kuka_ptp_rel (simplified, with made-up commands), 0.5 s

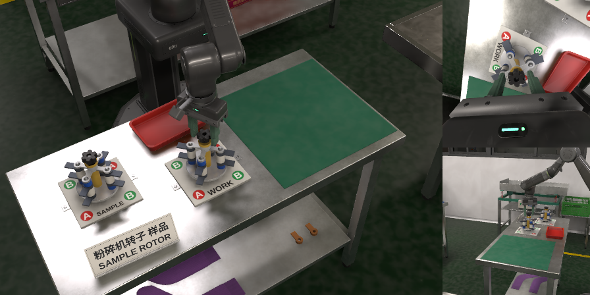R joints 16 54 65 0 62 -132, 628 -227 849, -1 0 -100, -90 -44 1, 47. Torso joints 413. Base. Camera 1450 -664 1802, -59 35 -73, 54 84 -3

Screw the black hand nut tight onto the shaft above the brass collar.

PTP_REL {A1 0.02, A2 -0.21, A3 0.23, A4 0.10, A5 -0.37, A6 -0.49}
GRIP(7.5)
